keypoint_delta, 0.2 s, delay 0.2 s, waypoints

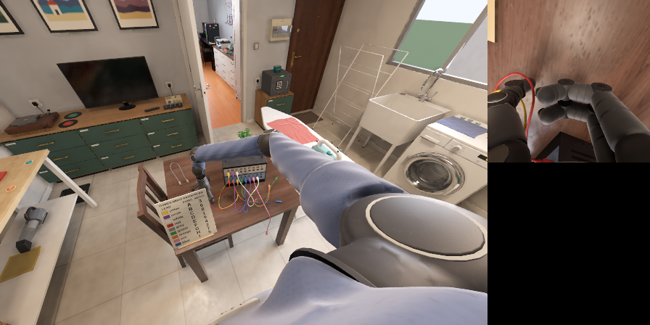R -255 966 691, 1 100 5, -64 -3 76, 25, tips 0 -72 175, 15 -25 119, -15 -25 119. Base. Camera 1739, 0 69 72, 100 0 0

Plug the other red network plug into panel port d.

R474494531502502500496500506t500501500i500500500m500500500 B500500500
